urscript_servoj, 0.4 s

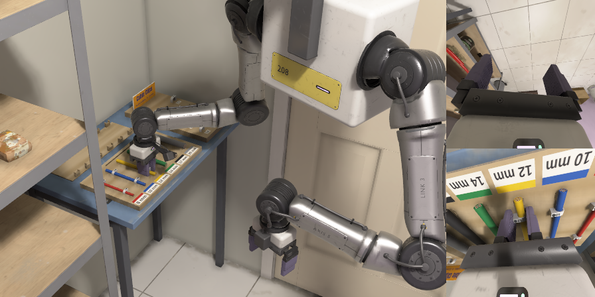R joints -20 10 32 103 18 -90 42, 227 -478 832, 1 -1 -100, 94 34 0, 22. L joints 18 33 -64 125 31 -101 71, 275 111 933, 0 0 -100, 0 100 0, 94. Torso joints 524. Base. Camera 1010 741 1903, -55 -61 -57, -75 66 2
servoj([-0.3445, 0.1762, 0.5557, 1.7999, 0.3193, -1.5781, 0.7374]) # right
rq_move(196) # right
servoj([0.3111, 0.5694, -1.1174, 2.1742, 0.5341, -1.7573, 1.2400]) # left
rq_move(0) # left
set_torso([0.524])
set_base([0.000, 0.000, 0.0000])

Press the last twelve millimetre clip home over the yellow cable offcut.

servoj([-0.3439, 0.1778, 0.5551, 1.8049, 0.3179, -1.5872, 0.7400]) # right
rq_move(160) # right
set_base([0.000, 0.000, 0.0003])
